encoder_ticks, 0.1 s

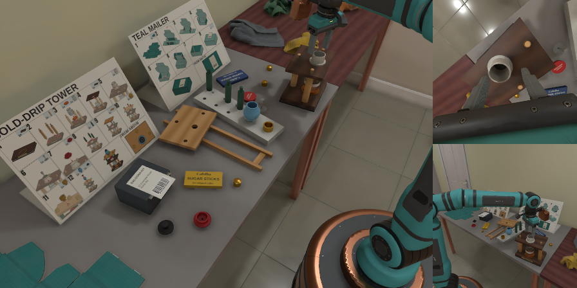R joints 33 0 99 0 81 -13, 563 -326 211, 1 0 -100, 34 94 0, 60. Camera 210 736 821, 42 -55 -72, -80 -60 0
2424,2048,3170,2049,2968,1899,60

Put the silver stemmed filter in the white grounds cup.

2365,2045,3140,2049,3002,1958,57
